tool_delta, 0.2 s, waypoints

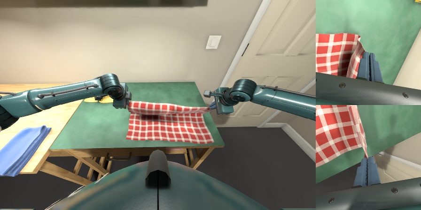R 285 402 388, 0 88 48, 0 -48 88, 2. L -169 399 419, -1 88 48, 0 -48 88, 1. Base. Head 0 45. Camera 1320, 0 71 71, 100 0 0

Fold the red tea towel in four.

R500482501497500500498 L499479499497500500499 B500500500 E500500
